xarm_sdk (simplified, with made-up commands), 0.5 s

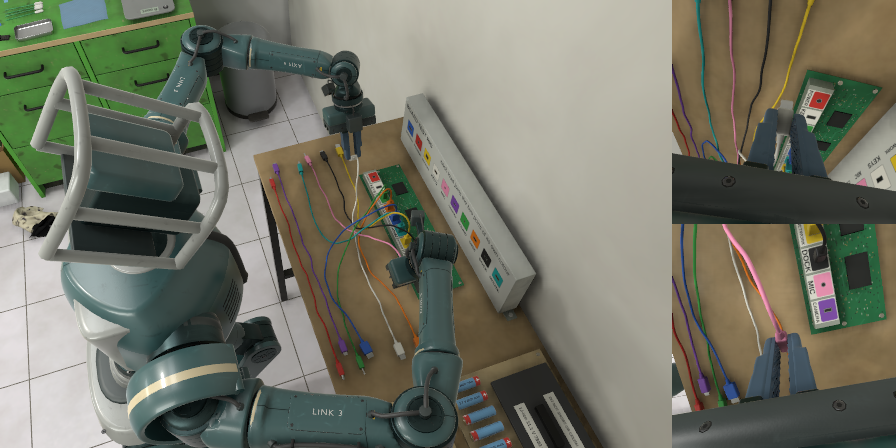R 474 -35 110, 0 30 -95, 100 0 0, 10. L 484 319 109, -1 -30 -95, 100 0 -1, 15. Base. Camera 155 -513 1112, 19 53 -82, 94 -33 0
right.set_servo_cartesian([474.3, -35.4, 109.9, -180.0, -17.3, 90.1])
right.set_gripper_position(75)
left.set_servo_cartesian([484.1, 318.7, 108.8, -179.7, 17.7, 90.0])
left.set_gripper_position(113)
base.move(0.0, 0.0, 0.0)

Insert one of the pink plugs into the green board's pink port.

right.set_servo_cartesian([515.5, -5.4, 109.0, -180.3, -39.4, 90.3])
right.set_gripper_position(0)
left.set_servo_cartesian([519.5, 287.7, 107.4, -179.4, 39.4, 90.5])
left.set_gripper_position(0)
base.move(-0.1, 0.2, 0.0)
